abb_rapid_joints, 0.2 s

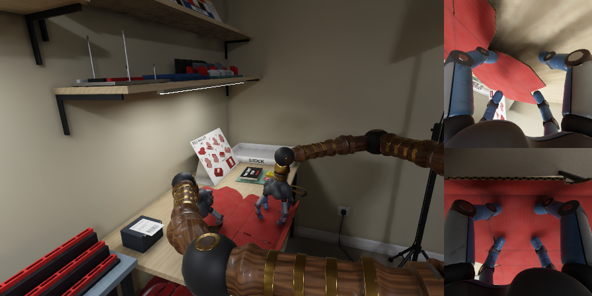R joints 54 86 -95 105 79 -79 -5, 710 -274 825, 15 4 -99, 54 83 11, 96, tips 0 -57 179, 57 -1 178, 0 58 179, -58 0 179. L joints 21 83 -89 64 100 -55 -42, 912 -36 865, 24 -54 -81, -12 81 -58, 115, tips 0 68 179, 67 0 179, 0 -67 179, -68 0 179. Torso joints 198. Base. Camera 271 629 1439, 60 -75 -29, -79 -61 -4
T_ROB_R: MoveAbsJ [54.4,85.7,-95.2,105.3,78.7,-79.1,-4.7], vmax, fine, tool0;
T_ROB_R: g_MoveTo 95.6;
T_ROB_R: Set_thumb [0.0,-57.4,179.1];
T_ROB_R: Set_index [57.0,-1.2,178.5];
T_ROB_R: Set_middle [0.4,57.8,178.9];
T_ROB_R: Set_ring [-58.1,-0.4,178.5];
T_ROB_L: MoveAbsJ [21.5,82.5,-88.9,63.7,99.9,-54.9,-42.2], vmax, fine, tool0;
T_ROB_L: g_MoveTo 115.1;
T_ROB_L: Set_thumb [0.0,67.7,178.8];
T_ROB_L: Set_index [67.0,0.2,178.6];
T_ROB_L: Set_middle [-0.4,-67.0,178.8];
T_ROB_L: Set_ring [-67.6,-0.3,178.8];
Set_torso [197.9];
Set_base [0.0,0.0,0.0];

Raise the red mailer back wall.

T_ROB_R: MoveAbsJ [54.6,85.4,-95.6,106.0,77.2,-78.3,-3.5], vmax, fine, tool0;
T_ROB_R: g_MoveTo 96.8;
T_ROB_R: Set_thumb [0.0,-57.7,178.6];
T_ROB_R: Set_index [58.2,1.7,180.1];
T_ROB_R: Set_middle [-0.2,57.5,179.1];
T_ROB_R: Set_ring [-58.2,-0.3,178.5];
T_ROB_L: MoveAbsJ [19.1,82.2,-88.8,61.7,99.3,-54.6,-41.8], vmax, fine, tool0;
T_ROB_L: g_MoveTo 115.6;
T_ROB_L: Set_thumb [0.0,67.4,178.8];
T_ROB_L: Set_index [67.3,0.3,178.7];
T_ROB_L: Set_middle [-0.3,-67.4,178.8];
T_ROB_L: Set_ring [-67.9,-0.3,178.8];
Set_torso [196.3];
Set_base [-0.1,0.0,0.0];
